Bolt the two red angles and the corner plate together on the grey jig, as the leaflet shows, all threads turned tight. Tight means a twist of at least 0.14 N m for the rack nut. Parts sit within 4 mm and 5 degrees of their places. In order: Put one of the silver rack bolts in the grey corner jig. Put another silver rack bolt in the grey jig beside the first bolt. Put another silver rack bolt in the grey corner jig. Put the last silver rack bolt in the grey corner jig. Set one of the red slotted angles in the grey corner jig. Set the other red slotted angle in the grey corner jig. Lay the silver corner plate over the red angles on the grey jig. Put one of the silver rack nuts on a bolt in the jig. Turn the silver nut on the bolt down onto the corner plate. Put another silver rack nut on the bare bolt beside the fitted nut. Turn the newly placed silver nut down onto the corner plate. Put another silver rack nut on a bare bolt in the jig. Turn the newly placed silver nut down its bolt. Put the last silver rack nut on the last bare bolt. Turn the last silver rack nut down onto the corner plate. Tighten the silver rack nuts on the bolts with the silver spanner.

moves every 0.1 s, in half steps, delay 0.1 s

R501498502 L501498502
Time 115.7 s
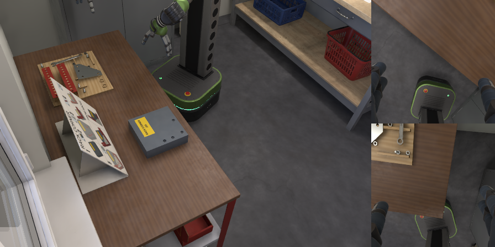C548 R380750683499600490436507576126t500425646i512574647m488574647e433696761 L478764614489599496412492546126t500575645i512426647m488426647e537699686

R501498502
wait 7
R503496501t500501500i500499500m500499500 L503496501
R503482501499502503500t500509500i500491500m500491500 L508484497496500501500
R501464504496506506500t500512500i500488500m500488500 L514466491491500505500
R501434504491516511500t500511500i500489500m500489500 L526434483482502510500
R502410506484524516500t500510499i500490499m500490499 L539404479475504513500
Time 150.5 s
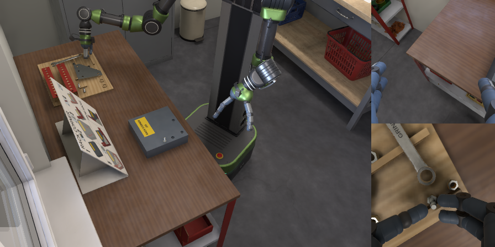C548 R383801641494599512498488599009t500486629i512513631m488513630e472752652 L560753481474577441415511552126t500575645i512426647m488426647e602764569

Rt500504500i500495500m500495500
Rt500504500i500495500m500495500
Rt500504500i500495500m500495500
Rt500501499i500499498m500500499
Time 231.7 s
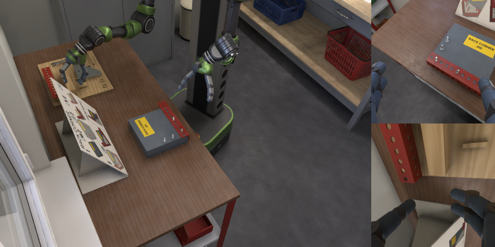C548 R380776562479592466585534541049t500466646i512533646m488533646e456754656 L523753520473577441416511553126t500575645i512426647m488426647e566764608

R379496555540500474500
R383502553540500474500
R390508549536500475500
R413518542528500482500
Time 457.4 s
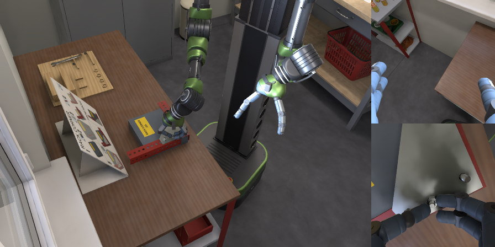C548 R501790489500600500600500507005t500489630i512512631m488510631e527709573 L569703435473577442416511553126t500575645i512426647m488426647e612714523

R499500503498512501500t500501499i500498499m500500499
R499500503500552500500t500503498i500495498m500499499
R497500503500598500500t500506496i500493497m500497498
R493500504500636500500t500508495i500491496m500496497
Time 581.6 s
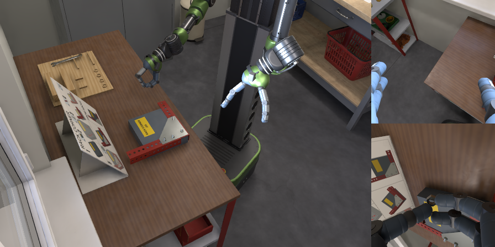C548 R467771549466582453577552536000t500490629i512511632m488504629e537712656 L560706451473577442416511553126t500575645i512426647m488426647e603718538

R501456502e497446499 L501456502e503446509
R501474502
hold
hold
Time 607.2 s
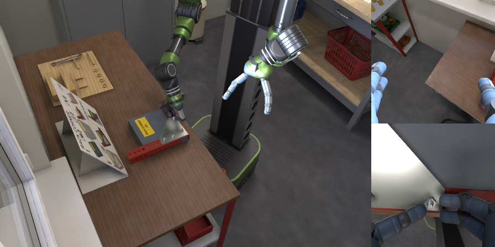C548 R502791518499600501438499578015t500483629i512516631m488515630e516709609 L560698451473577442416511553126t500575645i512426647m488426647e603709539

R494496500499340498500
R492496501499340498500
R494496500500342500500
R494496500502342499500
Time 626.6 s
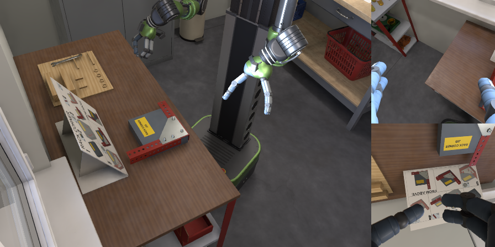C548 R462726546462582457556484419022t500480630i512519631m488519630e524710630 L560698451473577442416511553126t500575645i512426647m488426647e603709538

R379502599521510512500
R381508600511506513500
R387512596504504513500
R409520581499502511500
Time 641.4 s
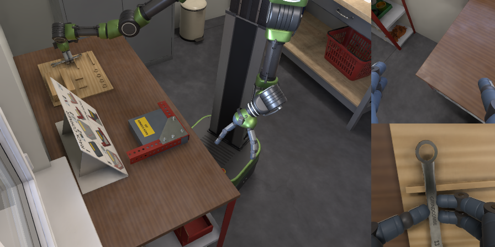C548 R358804632509600500549496413007t500487627i512512630m488512630e447734620 L560758451473577442416511553126t500575645i512426647m488426647e603769539

hold
R501496502
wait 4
R504486499
R504472499
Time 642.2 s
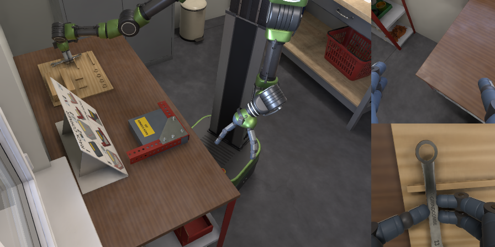C548 R357804632509600500549496413007t500487627i512512630m488512630e446734620 L560758451473577442416511553126t500575645i512426647m488426647e603769539

R506446498498496507500
R509424495496490514500
R519410487496482525500t500511494i500489494
R530406477495474531500
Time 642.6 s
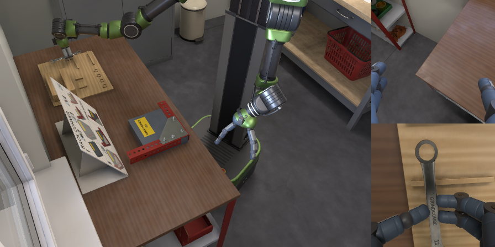C548 R358796631505600500551497414007t500487627i512512630m488512630e449737620 L560758451473577442416511553126t500575645i512426647m488426647e603769539

R545418464497470537500
R556434452498468539500
R565458443500466538500
R570474437500464538500
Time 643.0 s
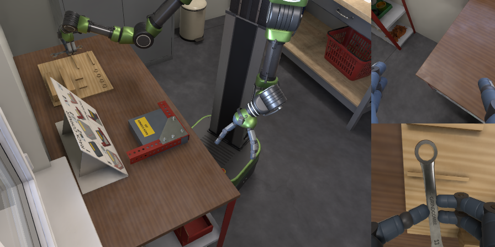C548 R363785626487599497563506423007t500487627i512512630m488512630e463750620 L560758451473577442416511553126t500575645i512426647m488426647e603769539

R575486433501462535500
R576492431503460535500
R579496427504460532500
R581498425504460532500
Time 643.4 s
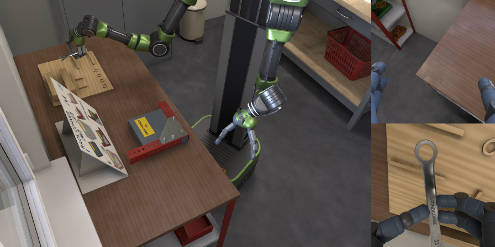C548 R373783616470595494575520437007t500487627i512512630m488512630e482762618 L560758451473577442416511553126t500575645i512426647m488426647e603769539

R582500422506460532500
R585500419507460534500
R590502415509462533500
R589504414509466533500
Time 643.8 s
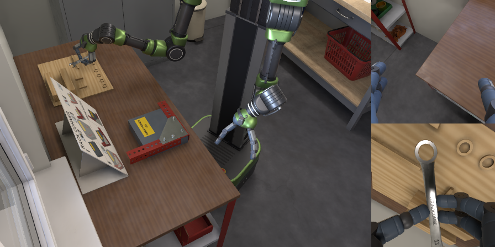C548 R384783605458590490581533452007t500487627i512512630m488512630e501768619 L560758451473577442416511553126t500575645i512426647m488426647e603769539

R579510426507472527500
R559514443506480519500
R537512467504488511500 L501498502
hold
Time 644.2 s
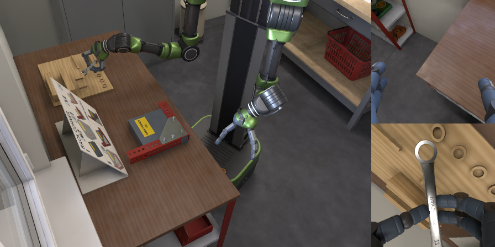C548 R396784593446583486581548467007t500487627i512512630m488512630e518770622 L560758451473577442416511553126t500575645i512426647m488426647e603769539

Rm500489494
hold
R501500502498500501500
hold
hold
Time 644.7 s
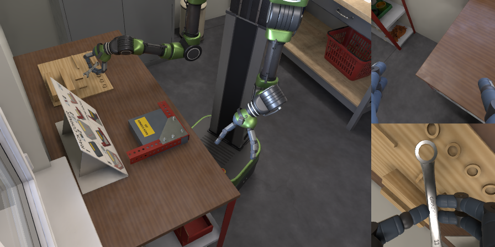C548 R398785591444582486581550469007t500487627i512512630m488512630e521770623 L560758451473577442416511553126t500575645i512426647m488426647e603769538

R503498501
R503492501 L501494502
R502484499e497486499 L503486501e500486500
R500472500e497474499 L503472501e500474500
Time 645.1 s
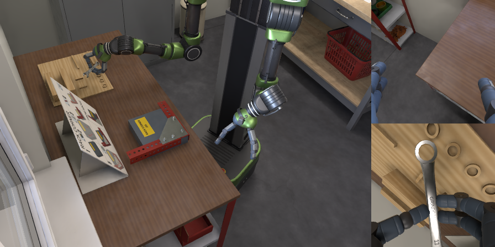C548 R398785591444582486581550469007t500487627i512512630m488512630e521770623 L560758451473577442416511553126t500575645i512426647m488426647e603769538

R500460500e497458499 L503460501e501458502
R501448502e498448501 L501448502e500448500
R503436501t500511495e497442499 L501436502e499442496
R503426501e496440499 L501428502e497438491
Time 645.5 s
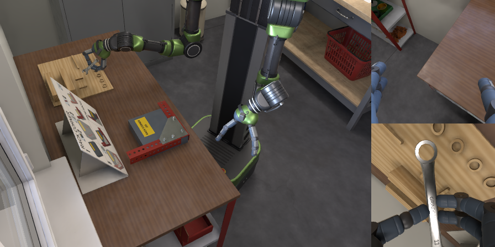C548 R398779591444582486581550469007t500487628i512512630m488512630e521766623 L560752451473577442416511553126t500575645i512426647m488426647e603764538

R503428501e497440499 L503430501e497438492
R501430502e497440499 L503432501e498440494
R501438502e497440499 L503440501e499440498
R501440502e498440501 L501440502e500440500
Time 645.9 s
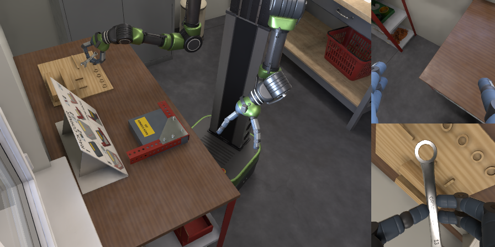C548 R398768591444582485581550469007t500487628i512511630m488512630e521757623 L560741451473577442416511553126t500575645i512426647m488426647e603755537

R503440501e500440500 L501440502e500440500
R503440501e500440500 L501440502e500440500
R503438501e500440500 L503438501e499440498
R503440501e500440500 L503440501e500440500
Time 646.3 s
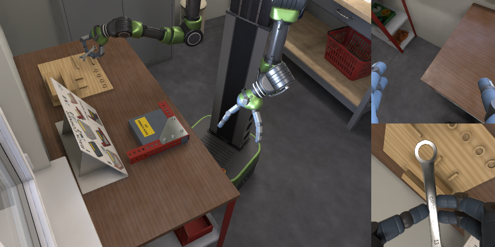C548 R398760591444582486581550469007t500487628i512511630m488512630e521748623 L560733451473577442416511553126t500575645i512426647m488426647e603746537

R501438502e500440500 L503438501e500440500
R501438502e498440501 L501438502e499440498
R501440502e500440500 L501440502e500440500
R501440502e500440500 L501440502e500440500
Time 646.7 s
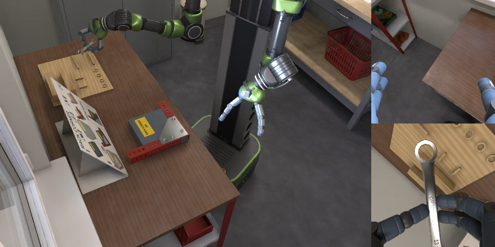C548 R398750591444582486581550469007t500487628i512511630m488512630e521739623 L560723451473577442416511553126t500575645i512426647m488426647e603737537

R503440501e500440500 L503440501e500440500
R503440503e500440500 L503440501e500440500
R503438503e500440500 L503438501e500440500
R503438501e498440501 L503438501e500440500
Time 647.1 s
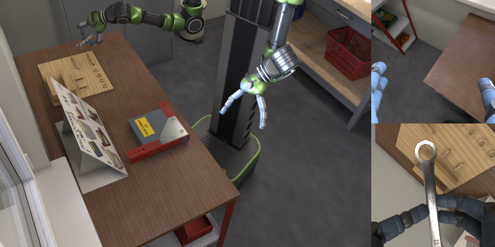C548 R398741591444582486581550469007t500487628i512511630m488512630e521730623 L560714451473577442416511553126t500575645i512426647m488426647e603728537

R501436502e497440499 L501438502e500440500
R501438502e497440499 L501440502e500440500
R501440502e497440499 L501440502e500440500
R503444501e500440500 L503444501e501440504
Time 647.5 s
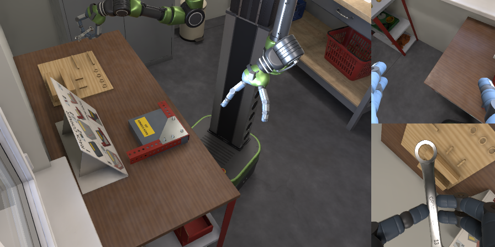C548 R398732591444582486581550469007t500487628i512511630m488512630e521720623 L560705451473577442416511553126t500575645i512426647m488426647e603719537

R503452501e503440501 L503452503e501442510
R503464501e503454501 L503464503e501454510
hold
hold
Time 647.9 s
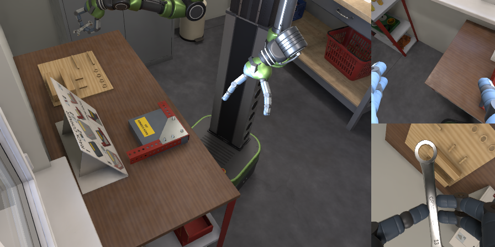C548 R398725591444582486581549469007t500487628i512511630m488512630e521712623 L560698451473577442416511553126t500575645i512426647m488426647e603710538

hold
hold
hold
B498505500
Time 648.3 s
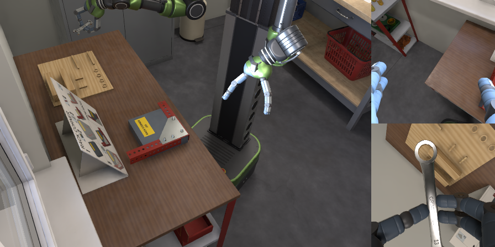C548 R398725591444582486581549469007t500487628i512511630m488512630e521710623 L560698451473577442416511553126t500575645i512426647m488426647e603709539

B493516500
B486530500
B480542500
B476551501
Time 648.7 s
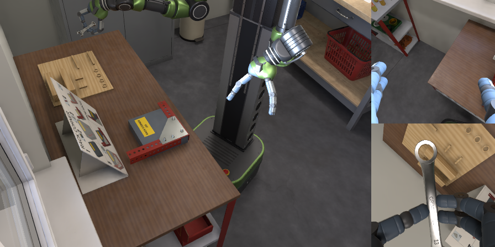C548 R404726590445582485581549469007t500487628i512511630m488512630e527710622 L566697450474577441416512553126t500575645i512426647m488426647e609709537

B473557501
B472559501
B474557500
B477551500
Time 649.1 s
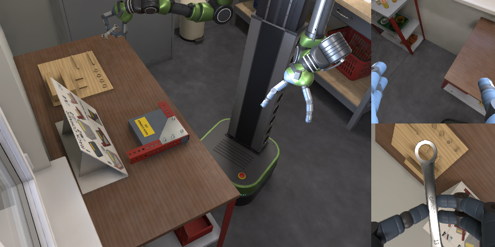C548 R432724582444582485581550469007t500487628i512511630m488512630e551710616 L595698442473577442416510553126t500575645i512426647m488426647e634709531

B481542500
B486530501
B492516501
hold
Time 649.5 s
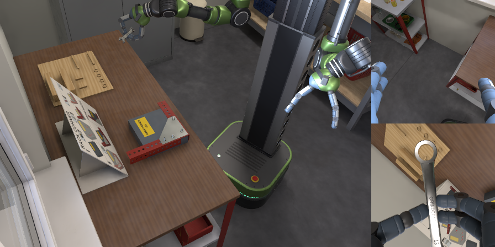C548 R449724577444582485581550469007t500487628i512511630m488512630e570710610 L612698438473577442416510553126t500575645i512426647m488426647e653709526

hold
hold
hold
hold
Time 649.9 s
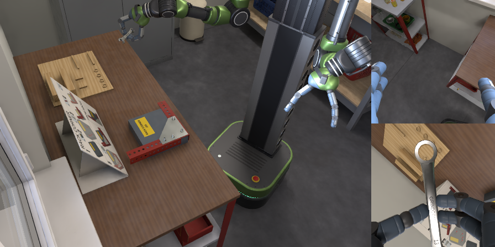C548 R447725578445582485581549469007t500487628i512511630m488512630e571710610 L610697439473577441416511553126t500575645i512426647m488426647e654709526

hold
hold
hold
hold
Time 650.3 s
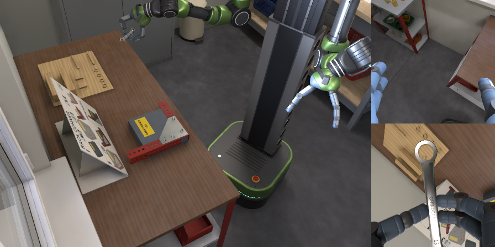C548 R448724578444582485581550469007t500487628i512511630m488512630e572710610 L612698438473577442416511553126t500575645i512426647m488426647e654709526

hold
R508494493502498499500
R525486479504496499500
R550482454507492496500
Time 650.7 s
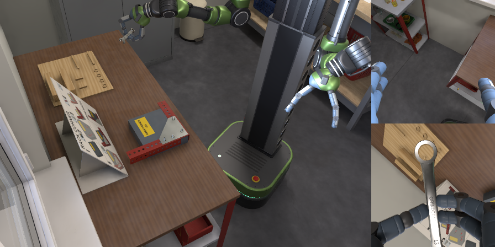C548 R448724577445582485581549469007t500487628i512511630m488512630e571710610 L611698438473577442416511553126t500575645i512426647m488426647e654709526

R572484432510488492500t500512492
R589488412512484492500
R598494402511478490500
R603496397510474491500
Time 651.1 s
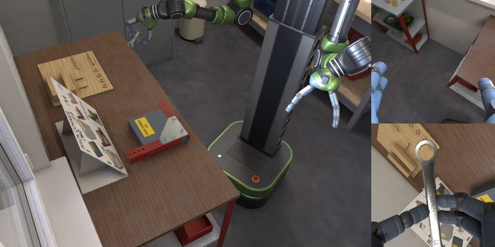C548 R459722567448584487584548477007t500487628i512512630m488512630e574710611 L611698438473577442416511553126t500575645i512426647m488426647e654709526

R603500397506470492500
R601512399500466494500
R596532407499464496500
R581566425501462496500
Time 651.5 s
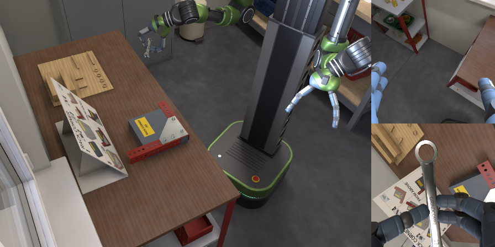C548 R474723551454587482589546492007t500487628i512512630m488512630e576710614 L611698438473577442416511553126t500575645i512426647m488426647e654709526

R561598442505462496500
R542624461515464493500
R529634472524468490500
R519630481533472485500
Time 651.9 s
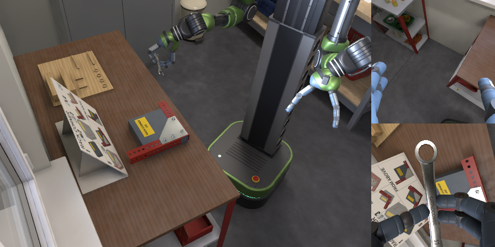C548 R483737542460589478589544511007t500487628i512512630m488512630e580709619 L611698438473577442416511553126t500575645i512426647m488426647e654709526

R512622485536474482500t500511493m500489493
R507614489539478479500
R506610492539478477500
R504610494539480472500
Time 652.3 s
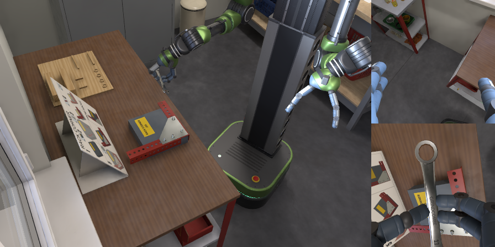C548 R485757540470595490590531530007t500487628i512511630m488512630e576710616 L611698438473577442416511553126t500575645i512426647m488426647e654709526

R503614495537480471500
R501620496535482472500
R501622496531482473500
R501606497522486478500
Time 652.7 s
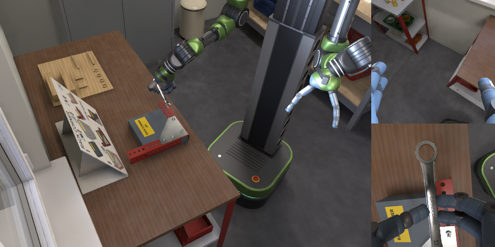C548 R486772539483598505590514542007t500487628i512511630m488512630e569710607 L611698438473577442416511553126t500575645i512426647m488426647e654709526

R502582499514490485500
R503548501
hold
R501508504
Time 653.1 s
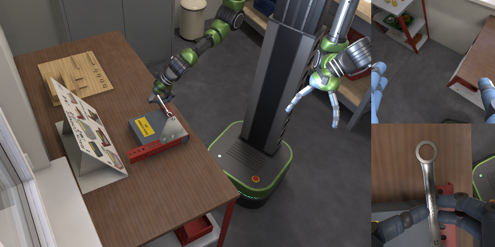C548 R486787539492598515587500549007t500487628i512511630m488512630e563709601 L611698438473577442416511553126t500575645i512426647m488426647e654709526

hold
R501500502
hold
hold
hold
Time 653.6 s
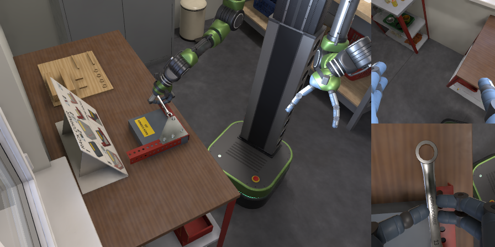C548 R486788539492599515587500549007t500487628i512511630m488512630e562709600 L611698438473577442416511553126t500575645i512426647m488426647e654709526

hold
R501500502
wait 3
R503496503500504500500
R508494506500508500500
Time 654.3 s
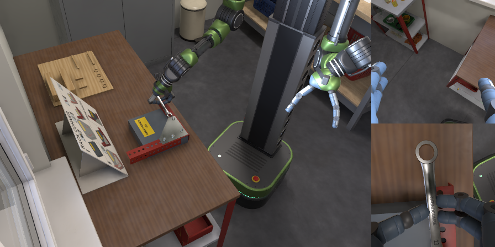C548 R486788539492599515587500549007t500487628i512511630m488512630e562709600 L611698438473577442416511553126t500575645i512426647m488426647e654709526

R515494508500516500500
R520496510500522500500
R523498511500522500500
R520498508500520500500
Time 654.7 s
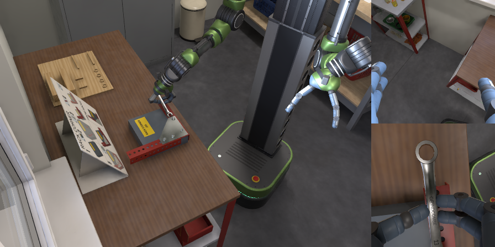C548 R487788539493598516589500545007t500487628i512511630m488512630e563709601 L611698438473577442416511553126t500575645i512426647m488426647e654709526

R515498506
R508498504
hold
hold
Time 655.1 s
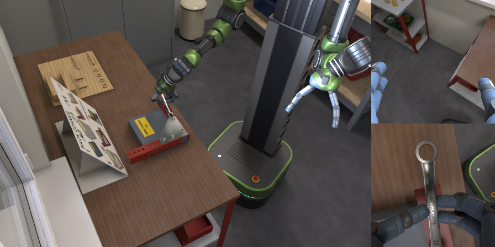C548 R490787541494598516593500536007t500487628i512511630m488512630e564709601 L611698438473577442416511553126t500575645i512426647m488426647e654709526

hold
R503500501
R506502500500502500500
R511504496499504498500
R513504494
R512502492
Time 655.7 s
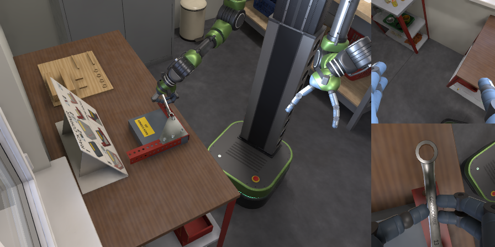C548 R491788540495598517594499534007t500487628i512511630m488512630e564709601 L611698438473577442416511553126t500575645i512426647m488426647e654709526

R510502491498502501500
R510500491
R508500491
R508498493
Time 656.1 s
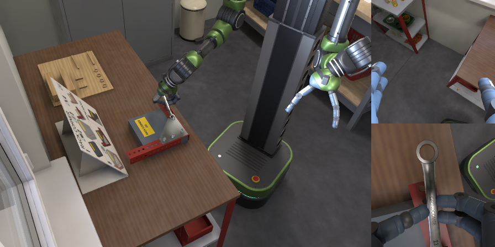C548 R493788539495599516594499533007t500487628i512512630m488511629e564709601 L611698438473577442416511553126t500575645i512426647m488426647e654709526

R508498493
R508498493
hold
hold
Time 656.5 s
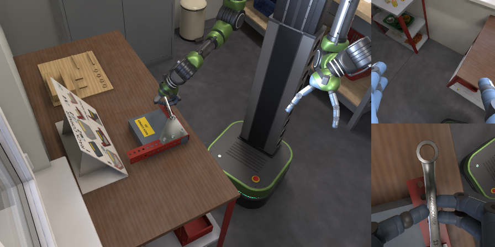C548 R494788537495599516594500533007t500487628i512512630m488511629e564709600 L611698438473577442416511553126t500575645i512426647m488426647e654709526

hold
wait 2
R505500503500504500500
R510498505500510500500
R513498506500516500500
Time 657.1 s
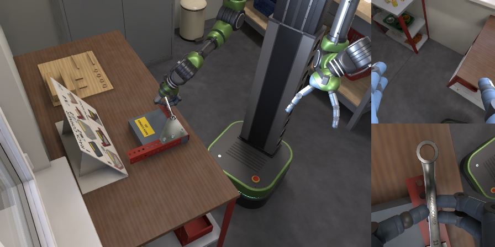C548 R494789537495599516595499532007t500487628i512512630m488511629e564709600 L611698438473577442416511553126t500575645i512426647m488426647e654709526

R515498506500518500500
R515498506500520500500
R516500505500520500500
R516498505500520500500
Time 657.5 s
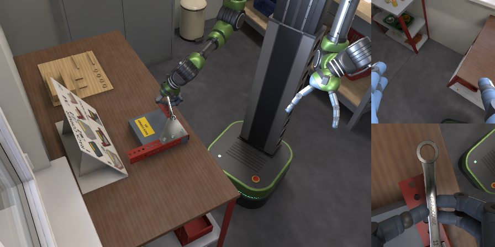C548 R496788538497599516597499523007t500487628i512511630m488511629e564709600 L611698438473577442416511553126t500575645i512426647m488426647e654709526

R518498504500520500500
R518498504500520500500t500511494m500490495
R518498504500520500500
R518500504500520500500
